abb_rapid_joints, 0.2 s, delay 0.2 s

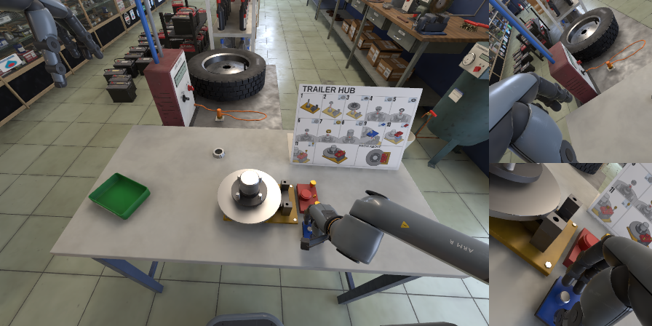R joints -8 72 -22 138 -156 64 -118, 373 -213 894, 0 0 -100, 100 -6 0, 29, tips 16 24 123, 26 70 125, 6 70 125, -13 41 66. L joints 50 81 -10 120 81 -97 45, 529 297 1316, 0 0 -100, -100 0 0, 96, tips 17 13 122, 29 -106 123, 6 -107 125, -18 -107 121. Torso joints 728. Head -2 49. Camera 128 -3 1480, 66 -2 -75, -4 -100 0
T_ROB_R: MoveAbsJ [-7.7,72.3,-22.1,138.0,-156.3,64.2,-117.5], vmax, fine, tool0;
T_ROB_R: g_MoveTo 28.7;
T_ROB_R: Set_thumb [16.5,24.5,123.1];
T_ROB_R: Set_index [25.6,69.5,124.9];
T_ROB_R: Set_middle [5.6,69.7,124.6];
T_ROB_R: Set_ring [-13.1,40.6,66.1];
T_ROB_L: MoveAbsJ [50.0,81.5,-9.8,119.6,80.9,-97.3,44.6], vmax, fine, tool0;
T_ROB_L: g_MoveTo 96.0;
T_ROB_L: Set_thumb [16.9,12.7,121.9];
T_ROB_L: Set_index [29.1,-106.0,123.5];
T_ROB_L: Set_middle [5.6,-106.9,124.6];
T_ROB_L: Set_ring [-18.0,-107.0,121.0];
Set_torso [727.7];
Set_head [-2.1,48.8];

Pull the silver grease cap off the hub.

T_ROB_R: MoveAbsJ [-6.6,77.2,-15.6,142.3,-147.8,67.6,-116.9], vmax, fine, tool0;
T_ROB_R: g_MoveTo 28.9;
T_ROB_R: Set_thumb [16.6,24.6,123.1];
T_ROB_R: Set_index [25.8,70.0,124.9];
T_ROB_R: Set_middle [5.6,69.8,124.5];
T_ROB_R: Set_ring [-13.3,40.7,66.2];
T_ROB_L: MoveAbsJ [49.9,81.5,-9.7,119.6,80.9,-97.3,44.5], vmax, fine, tool0;
